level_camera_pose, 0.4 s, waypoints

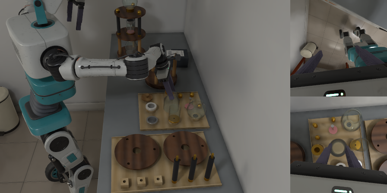R 143 866 1100, 34 94 -7, -20 0 -98, 51. L -399 639 1446, -22 97 -14, 54 0 -84, 128. Base. Camera 984, 0 63 78, 100 0 0
R536717525534594493480500402051 L400660612478597486554500416128 B500500500

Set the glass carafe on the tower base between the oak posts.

R536697527534594493480500402044
